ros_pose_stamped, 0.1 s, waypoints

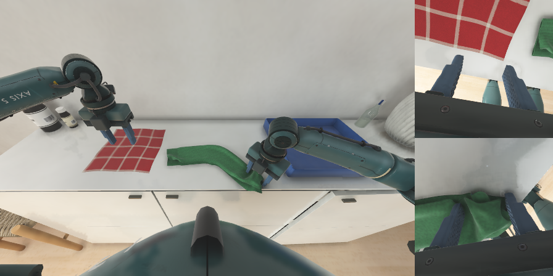R 375 -174 16, 6 3 -100, -74 -67 -6, 56. L 432 273 133, 1 0 -100, 0 -100 0, 55. Base. Head 0 43. Camera 111 0 441, 73 0 -68, 0 -100 0
right_pose: {position: {x: 0.3746, y: -0.1741, z: 0.0155}, orientation: {x: -0.915, y: 0.403, z: -0.019, w: 0.027}}
right_gripper: {position: 0.0565}
left_pose: {position: {x: 0.4322, y: 0.2727, z: 0.1334}, orientation: {x: -1.000, y: 0.002, z: -0.004, w: 0.000}}
left_gripper: {position: 0.0551}
base: {forward: 0.0000, left: 0.0000, turn_left: 0.000}
head: {pan: 0.000, tilt: 0.750}

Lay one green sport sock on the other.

right_pose: {position: {x: 0.3789, y: -0.1688, z: 0.0077}, orientation: {x: -0.915, y: 0.403, z: -0.017, w: 0.031}}
right_gripper: {position: 0.0545}
left_pose: {position: {x: 0.4327, y: 0.2730, z: 0.1329}, orientation: {x: -1.000, y: -0.002, z: -0.004, w: -0.001}}
base: {forward: 0.0002, left: -0.0003, turn_left: 0.000}
head: {pan: -0.012, tilt: 0.750}
